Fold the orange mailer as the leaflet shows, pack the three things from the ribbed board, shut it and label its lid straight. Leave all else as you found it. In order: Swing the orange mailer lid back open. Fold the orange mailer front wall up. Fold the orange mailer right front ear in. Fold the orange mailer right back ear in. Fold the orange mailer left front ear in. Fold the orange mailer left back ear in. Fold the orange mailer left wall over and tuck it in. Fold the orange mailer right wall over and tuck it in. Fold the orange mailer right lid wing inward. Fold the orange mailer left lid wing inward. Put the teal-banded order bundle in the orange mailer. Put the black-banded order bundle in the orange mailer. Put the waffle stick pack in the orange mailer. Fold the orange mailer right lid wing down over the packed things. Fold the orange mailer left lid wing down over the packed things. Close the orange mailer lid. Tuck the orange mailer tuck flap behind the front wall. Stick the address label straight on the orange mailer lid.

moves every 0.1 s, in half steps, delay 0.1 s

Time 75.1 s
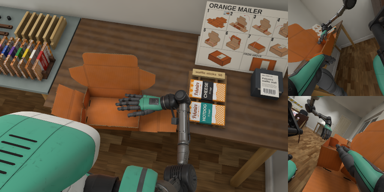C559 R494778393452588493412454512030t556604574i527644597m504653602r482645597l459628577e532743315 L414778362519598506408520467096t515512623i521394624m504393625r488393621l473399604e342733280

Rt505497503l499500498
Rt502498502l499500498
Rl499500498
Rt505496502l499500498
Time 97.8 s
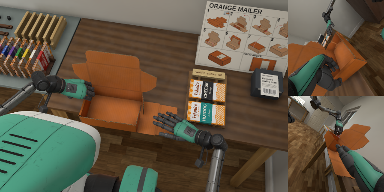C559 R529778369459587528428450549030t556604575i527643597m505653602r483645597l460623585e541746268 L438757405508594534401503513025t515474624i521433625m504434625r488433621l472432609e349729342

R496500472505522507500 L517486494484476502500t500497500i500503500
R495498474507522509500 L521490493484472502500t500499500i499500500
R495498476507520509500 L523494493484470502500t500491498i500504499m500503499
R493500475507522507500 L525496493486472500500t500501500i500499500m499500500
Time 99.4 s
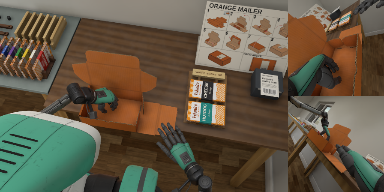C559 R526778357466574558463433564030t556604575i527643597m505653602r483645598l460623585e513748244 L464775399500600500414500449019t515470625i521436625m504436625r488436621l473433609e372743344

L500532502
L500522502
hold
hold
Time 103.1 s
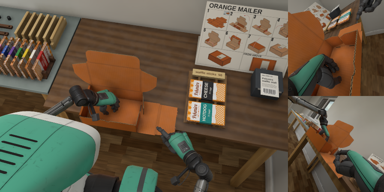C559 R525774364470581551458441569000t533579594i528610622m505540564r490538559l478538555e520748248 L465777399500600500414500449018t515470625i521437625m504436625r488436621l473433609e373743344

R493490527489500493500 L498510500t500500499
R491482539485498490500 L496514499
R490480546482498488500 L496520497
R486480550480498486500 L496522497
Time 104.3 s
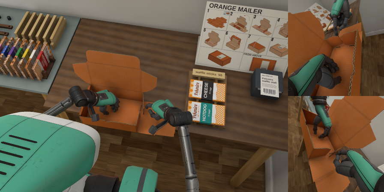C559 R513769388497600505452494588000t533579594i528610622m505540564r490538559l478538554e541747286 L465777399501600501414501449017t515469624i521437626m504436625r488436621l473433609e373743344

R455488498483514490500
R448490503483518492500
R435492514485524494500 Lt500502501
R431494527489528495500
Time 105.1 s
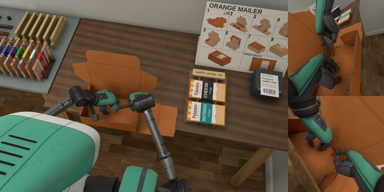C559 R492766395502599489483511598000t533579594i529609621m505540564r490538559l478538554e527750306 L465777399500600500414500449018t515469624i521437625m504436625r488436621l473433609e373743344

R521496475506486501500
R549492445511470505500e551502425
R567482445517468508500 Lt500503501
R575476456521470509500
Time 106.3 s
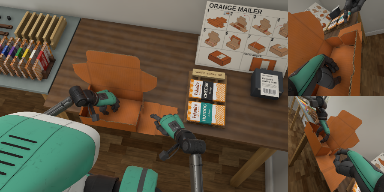C559 R521765370481592534455461580000t533579594i529610621m505540564r490538559l478538554e537743254 L465777399500600500414500449018t515469624i521435625m504436625r488436621l473433609e373743344

R521528459522500513500 Li501499501
R517532459522500513500
R515536460522500513500 Li500500501
R511540460522500511500 Lt500506501
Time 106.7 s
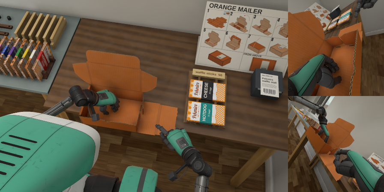C559 R525771362472583549459444572000t533579594i529610621m505540564r490538559l478538554e526743243 L465777399500600501414501449018t516469625i521436626m504436625r488436621l473433609e373743344

R507546461520500512500 L496524497i500499500
R502538467517500510500
R500520484
R500506498
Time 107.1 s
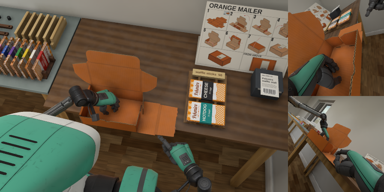C559 R526778355467574559464433565000t533579594i529610621m505540564r490538559l478538554e515745240 L465777399501600501414501449018t515470624i521436626m504436625r488436621l473433609e373743344

hold
hold
Rt500498502i499499501
Rt499486515i497499501m500499510r500499503l500499501
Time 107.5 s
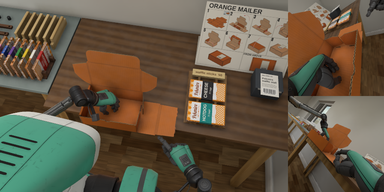C559 R526778355467574558463433565000t533578594i529610621m505540564r490538559l478538554e515745241 L465777399500600501414501449018t515470624i521436626m504436625r488436621l473433609e373743344

Rt494459529i495497502m500508537r500498525l502495511
Rt489432529i494496503m499536556r498521554l500503537 Li499500500
Rt487431514i495496502m499558546r497556557l496536551 Lt500506501i499500500
Rt487448500i497498501m499551522r498569534l489566534
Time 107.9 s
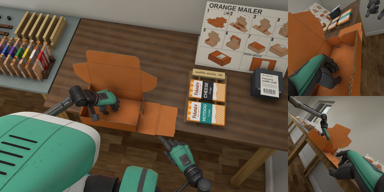C559 R526778355467574558463433565060t523515628i522606624m505572622r488557614l476542595e516745241 L465777399500600501414501449018t515470624i521436625m504436625r488436621l473433609e373743344

Rm499528503r499548508l495561509 Li501500500
Rt496489497m500516500r500520498l500530496 Li501500500
Rr500506498l501510495
Rm500505500r500503499l501505497 Lt500506502
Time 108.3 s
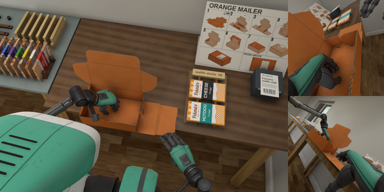C559 R526778355467574558463433565096t515488623i521606624m504605626r487605622l471600604e516745241 L465777399501600501414501449019t515470624i521436625m504436625r488436621l473433609e373743344

hold
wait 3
Lt500507501
hold
R498506500t500508502i500492502m500496500r500496500l500497502 Lt500508501
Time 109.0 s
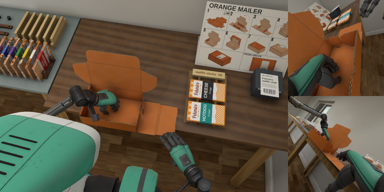C559 R526778355467574558463433565096t515488623i521606624m504606625r487607622l472605602e516745241 L465777399500600500414500449018t515470624i521436625m504436625r488436621l473433609e373743344

R491522493m500495500r500495500
R484538488500498502500t500506501i500494501m500495500r500495500l500497502 Li499500500
R482544488502498502500m500495500r500495500l500497502 Lt500507502
R483544494502500502500t500504501i500499500m500499500l500497502e494500499
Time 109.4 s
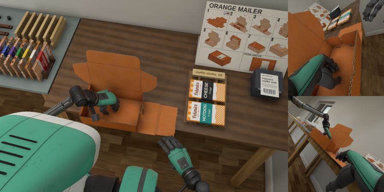C559 R523784353466574559463432564088t515496625i521598626m504600625r488600622l472601604e512745241 L465777399500600501414501449018t515470624i521437625m504436625r488436621l473433609e373743344

R482542498502500502500t500499500i500501500m500499500r500499500l501500500e504498499
R480542505504500503500t500503500i500496500m500495500r500496500l501497501e501506508
R478544517511500507500t500502499m500495500r500495500l500496502e497516523
R478542529515500508500m500495500r500495500l500498501e500522534 Li501500501
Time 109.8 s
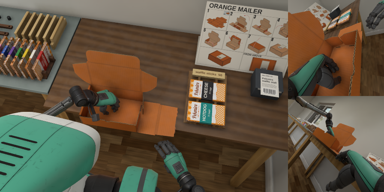C559 R519793354464570562465428561081t515499625i521594626m504595625r488596622l472597606e512747243 L465777399500600501414500449018t515469624i520436625m504436625r488436621l473433609e373743344

R481536539515500510500t500502500i500498500m500497500e507522541 Lt501508502
R485526542513500508500t500506501i500497500r500495500l500495502e510520543
R491512541t500501500i500501500r500499500l500497501e511516535
R495500539t500503500i500497500m500495500r500495500l500496501e507510525
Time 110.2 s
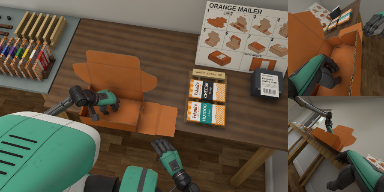C559 R516798363461561568469421553075t515503625i521592626m504593625r488591622l473592608e514751251 L465777400500600501414501449018t515470625i521438626m504436625r488436621l473433609e373743344

R496494535l500497501e507508519 Li500498500
R498484531t500506500i500493500m500492500r500495500l500496500e510502513 Lt500508501
R501466522498496498500t500509500i500490500m500495500r500495500l499498500
R500446518498492498500i500497500m500495500r500495500l499500499
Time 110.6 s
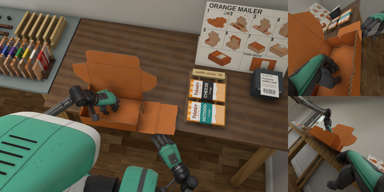C559 R515794369460562568469421553062t515508625i521585626m504585625r488585622l473584611e516752254 L465777400500600501414501449018t515470624i521437625m504436625r488436621l473433609e373743344

R500436514496486499500t500502500i500497500m500496500l499502499
R500432516494482497500t500498500i500500499m499500500l499502498
R502440518491478495500t500506499i500495499m499499499l499501498
R501452522491474495500t501517498i500491499m499497499
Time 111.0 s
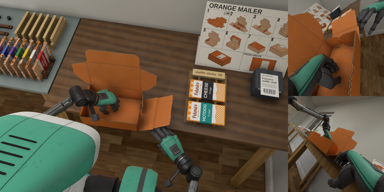C559 R515781371454565560460424552054t515511625i521582625m505579625r488582622l473583610e526749254 L465777400501600501414501449018t515470624i521436625m504436625r488436621l473433609e373743344

R501460524491470493500t501523496i500487499m500495499 Lt501509502
R499464526489468491500t500495501i500502501m500503501e573480551
R500468528489470489500t499487501i500507501m499507501e568478558
R498470529491472489500m499508501e556480561
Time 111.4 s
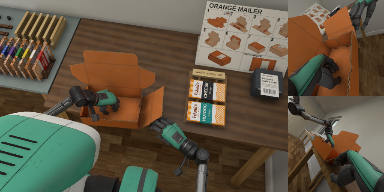C559 R515774375447572545445431546046t515518624i521578626m504579625r488582622l472584609e540745264 L465777399500600501414501449019t514471624i521436626m504436625r488436621l473433609e373743344

R494472529492472489500m499505500
R492474529492474489500m500503500
R490476532496478486500 Lt502507501
R488478532498478486500 Lt502506501i501499499
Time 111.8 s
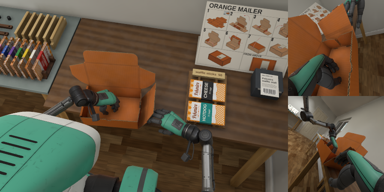C559 R513769380447578532431438538054t515513624i521581626m504582625r488582622l472584609e548742276 L465777399500600501414500449020t515472625i521436626m504436625r488436621l473433609e373743344

R486478530500480486500m500501500
R486480532500480486500
R482484533502480486500 Lt502505501i499500500
R480486533504480485500m500501500 Lt502505502i499501501
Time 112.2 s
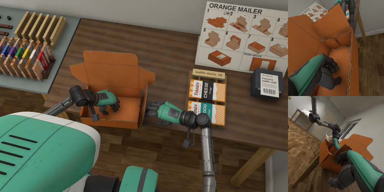C559 R510765386451584524420445526054t515513624i521581626m504582625r488582622l472584609e550739289 L465777399500600501414500449020t515471624i522435625m504436625r488436621l473433609e373743344

R482486531506482485500m501500500
R487480528506484485500 Lt502504502
R495474525504488483500
R499466522504490481500m499500500 Lt502504501
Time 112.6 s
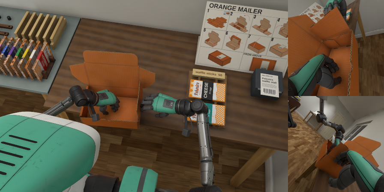C559 R508761391458588522412454515053t515513624i521581626m505581625r488582622l472584609e551737298 L465777399500600501414500449020t515471625i521436626m504436625r488436621l473433609e373743344

R503456520503494477500 Lt502504501
R504456516501496480500
R503472510500498488500
R501492504 Lt502503501i500501500
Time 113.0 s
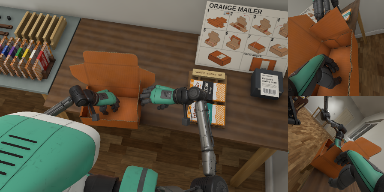C559 R509753394469592522407466511053t515513624i521581626m504581625r488582622l472584609e553733303 L465777399500600500414500449019t515471625i521436626m504436625r488436621l473433609e373743344

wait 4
Lt502502500i500500499
R498502502m501501501
hold
hold
Li500500501
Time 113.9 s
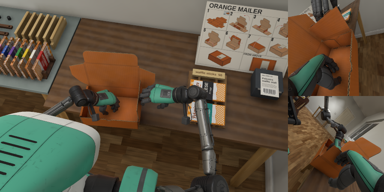C559 R509753394469592522407466511053t515513624i521581626m504581626r488582622l472584609e553733303 L465777399500600500414500449019t515471624i521437625m504436625r488436621l473433609e373743344

hold
R492490515501496494500m500501499 Lt503502501
R478474535502492488500 Lt503501501
R465472543504490487500m500501499
R456484536507492489500 Lt503500501i500498500
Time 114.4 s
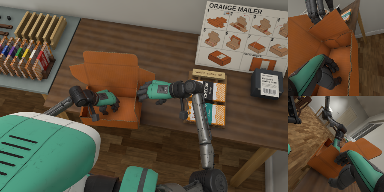C559 R505749399474594522404472506053t515513624i521581626m505580625r488582622l472584609e551731311 L465777399500600501414501449019t515471624i521437625m504436625r488436621l473433609e373743344

R447510525507496493500
R436534516510498497500m499502501
R443554509509500495500m499501501
R461560507513504488500t500501500i500503500m500498500r500498500l500499500 Li500499501
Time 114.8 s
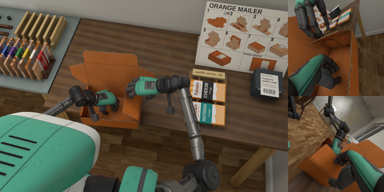C559 R493754403478593528403476502052t515513624i521578625m504582625r488582622l472584609e546734314 L464777399500600501414500449019t515470624i521436625m504436625r488436621l473433609e373743344

R478560505514506482500
R490558503515508476500i500500501m500499500l500498500
R499552504516510472500t501504500i500499500r500495500l500495500
R503550506514510472500t501513499i500493499m500497499r500494500l500494500
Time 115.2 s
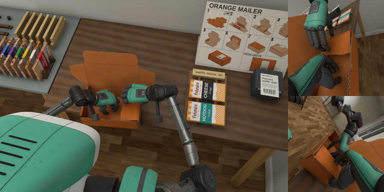C559 R491765404495592538401492506053t515513624i521580626m504580625r488579622l472581609e546736310 L465777399500600501414500449019t515470625i521437626m504436625r488436621l473433609e373743344

R507542505509508479500t501518498i500491499m500496499
R511536505502506488500t501512499i500494500m500497500 Lt503500500
R509530505499504494500t502513498i500494499m500496500r500497500l500497500
R509528505499502496500t502512498i500493499m500496500r499496500l500496500
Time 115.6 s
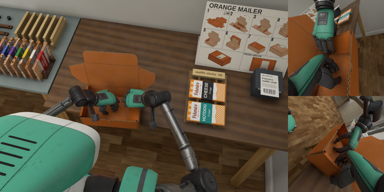C559 R493772405507591542401502511037t514523623i521573625m504576625r488574622l472576609e546737309 L465777399500600501414501449019t515471624i521437626m504436625r488436621l473433609e373743344

R508522503499502496500t502512498i500492499m500495499r499496500l500496500
R508518503t502513498m500496500r500497500l500497500 Li500497500
R504516503498502498500t502513497i500494499m500495499r500497500l500496500 Lt503499501
R504514503497500496500t502513497i500493499m500496500r500497500
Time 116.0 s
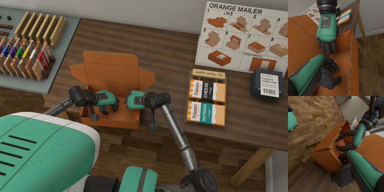C559 R495774405509590542401504512026t515528623i521568624m504570624r487569622l472571609e546737308 L464777399500600501414501449019t515470624i521436625m504436625r488436621l473433609e372743344

R504516503497500496500t502514497i500491499m500496500r500497500l501497500
R506516503t502516496i500490498m500497500r500497500 Li501499500
Rt503517495i500488497m500497499l500498500
Rt503519495i500487497m500496499r500498500l500498500 Lt503502500
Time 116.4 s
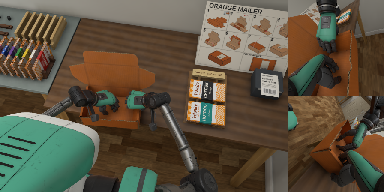C559 R495774405510590542401505512024t514529623i521568624m504567624r487566622l473568609e546737308 L464777399500600501414500449018t515469624i522435625m504436625r488436621l473433609e373743344

R508516503t503520494 Li500501500
hold
Rt503521493i499486497m500496499 Li499501500
R506516503t503521492i499485496m500495498
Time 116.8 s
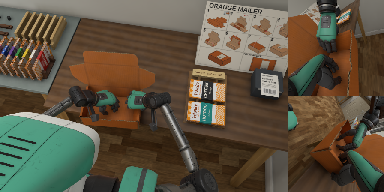C559 R495774405510590542401505512022t515530623i521568625m504567624r487565622l473566609e546737308 L464777399500600501414501449019t515470624i521436625m504436625r488436621l473433609e373743344

R508516503496500503500t503522492i500484496 Lt503501501i499501500
R510514503497496508500t504523492
R514514502498492516500t504524491i500483495m501494498
R516512502499490522500t504524491i499482495r500495498
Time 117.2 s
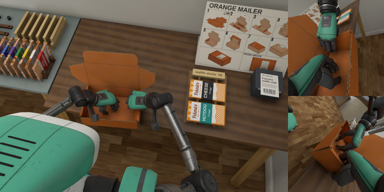C559 R496774405503590543400499509020t515532622i521568625m504567624r487565622l473566609e546737307 L464777399500600501414501450018t515470624i521436625m504436625r488436621l473433609e373743344

R514512502500492518500i499480494m500492497
Rt504524490i500477493m500489496r501494498l500498500 Li500501501
R504508501498498502500t504523491m500489496l500497500
Rt505523491i500481493m501490497r501495499l500496500 Lt503501501
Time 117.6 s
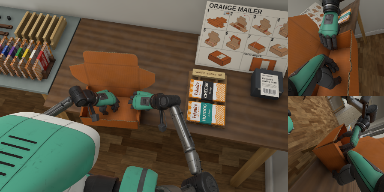C559 R497775405494590543401491506005t514540620i521559624m504560622r488561620l472565609e547738306 L465777399500600501414501450019t515471624i521438626m504436625r488436621l473433609e373743344

Rt505523490i499484494r500496499l500496500
Rt505524489m500493498r500496499
R498506502499498506500t505525488i498483493m500492497r500495499l500498500 Li501498500
R502504502500494512500t505526488i499482493l500498500
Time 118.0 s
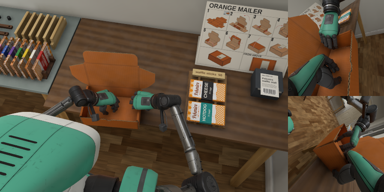C559 R497775405493590543401490505003t514540621i520558624m504559623r488560621l472561609e547738306 L465777399500600501414501449019t515471625i521438626m504436625r488436621l473433609e373743344

R502502502500492516500r501495498l501498500 Lt503500501
R504502503500494516500
R502502502500496512500e502500502 Li500499500
Rm500491496r500494498l500496499 Lt503501500
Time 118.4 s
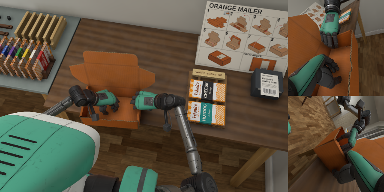C559 R498774405483588544402481500003t515541621i523558625m504559623r488560621l473562610e546738306 L464777399500600500414500449018t515470625i521436626m504436625r488436621l473433609e373743344

hold
Lt502501500
Rt505524489i497484493m501492496l501496499
R498504502505504495500t504517493i497488495m501494497 Li499499500
R496506503513508488500t503511496i498491496m501495497r500495498l501497499
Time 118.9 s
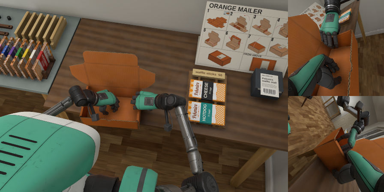C559 R498774405483588544402481500003t515540621i521558625m504559624r488559621l472561609e547738305 L464777399500600500414500449019t515470624i521437625m504436625r488436621l473433609e373743344

R494506501516508486500t503507498i500494497m500496498r500496499
R496510503516508486500t503505499i500494498m500497499
R496512503513508490500t503504499i500495498m500498499l501499500
R498514502509506493500i500496499m500499499
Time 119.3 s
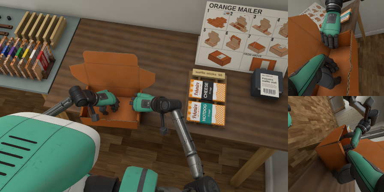C559 R497775405496584554400492504005t515538622i521557624m504558623r487558621l473559609e548738301 L465777399500600501414500450018t515470624i521436625m504436625r488436621l473433609e373743344

R501518504t502505499i500498500l500501500
R501520504r500498499l499500500 Lt503501501
R501522504 Li501499501
R502528502m500500501r500499500
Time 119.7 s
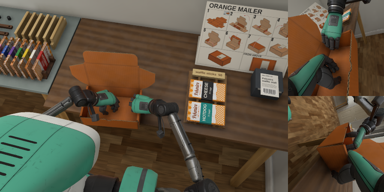C559 R497776405499582557400494506006t515536623i521557624m504558622r487557621l473560609e548739300 L464777399500600501414500450018t515470624i521436625m504436625r488436621l473433609e373743344

R502532502
R502538502t501508497i500498499m500501501r501500500
R503540504t501509498
Lt503502501
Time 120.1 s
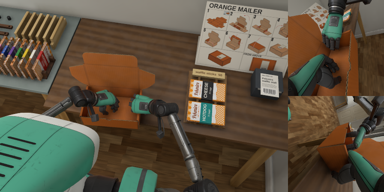C559 R497776405498583556400494506007t515536623i520556624m504558624r488557621l472559609e548739300 L464777399500600501414501449018t515469624i521436626m504436625r488436621l473433609e372743344

hold
hold
R504522503 L500520500t503503500
R504508499500500498500t502515495i500494499m500498500 L500516500498502500500i500500499
R506504487500510498500t503523490i500489497m500496499r500498500l500499500 L503516496498512500500
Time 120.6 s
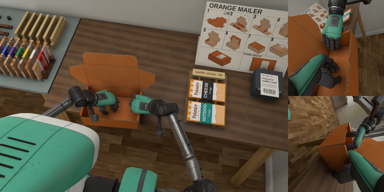C559 R497776405499583556400494506007t515536623i520557624m504559624r488558621l472559609e548739300 L464777399500600501414501449018t515470624i521436626m504436625r488436621l473433609e372743344

R511504472502518500500t503523490i500489496 L505516489498520502500
R509504473502514500500t504523490i500486495m500494498r500496499 L505518489
Rr500495498l501498500 L501522494500506500500t501501501
Rt504523490 Li500500501
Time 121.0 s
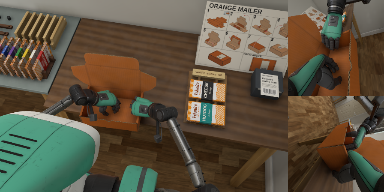C559 R498776401504583556401495515004t515538623i521557625m504558624r488558622l472559609e550739295 L465777398500600500409500457020t516472624i521436625m504436625r488436621l473433609e372742345

Rt503524489i499486494m500494497 Lt501500501
Lt500499501
hold
Rt503519493i500489496m501495498r500497499
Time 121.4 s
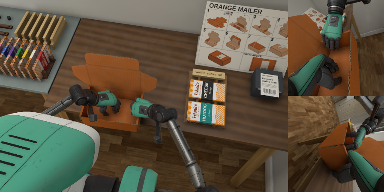C559 R498776401504583556401495515004t514538623i520556625m504558624r487558621l473559610e550739295 L465777398500600501409500458020t517472625i521437626m504436625r488436621l473433609e372742345

R502504502t501506498i500496499m500498500r500499500l500499500 L498524498t499498500
R500504502t500499500i500501500m500501500r500501500l500501500
R500502502t500499500i500501500m500501500r500501500l500502500
R498500502t500499500i500502500m500502500r500502500l500503500 Lt499498500
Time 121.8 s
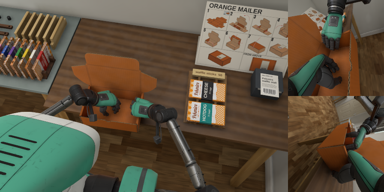C559 R498776401504583556401495515007t514536624i520557625m504558625r487559622l472559610e550739295 L465777398500600500409500458020t516471625i521437626m504436625r488436621l473433609e373742345

R498496502t500499500i500502500m500503500r500503500l500503500 Lt499497500
R498488502498500500500t500494500i500506500m500506500r500507500l500507500
R500462498494500497500t501487500i500512500m500511500r500510500l500509500 Lt498497499
R497438492487500494500t501496500i501503500m500502500r500502500l500503500 Lt498497499i499499499
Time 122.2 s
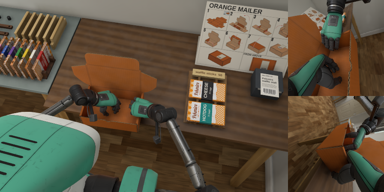C559 R497774400504583555401495515016t514531624i520562625m504563624r487564622l472566610e551738296 L465777398500600500409500458020t516471625i521437626m504436625r488436621l473433609e373742345

R498434488481502496500t501496500i501504500m500503500r500503500l500504500
R500446488478502503500 Lt498496499
R501456490478502505500
R503462490479500507500m500501501 Lt498496500i501500501
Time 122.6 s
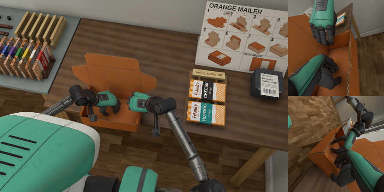C559 R497762397505590544401498516027t515526624i521568625m504568625r487569622l472571610e553734301 L465777398500600500409500458020t515471624i520436625m504436625r488436621l473433609e372742345

R512470486481500511500
R524478483482500514500
R534484481482498516500
R544484484482498518500
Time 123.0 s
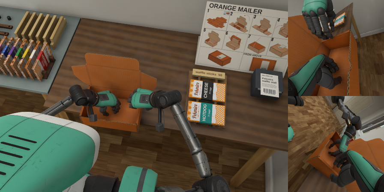C559 R500755392498595532402492517028t515525624i521569625m504569625r487569622l472571610e555732301 L465777398500600500409500458019t515471625i521436625m504436625r488436621l473433609e372742345

R556484493482500520500 Lt498495499
R565482502481504523500
R574482511481506523500
R577484518481508525500
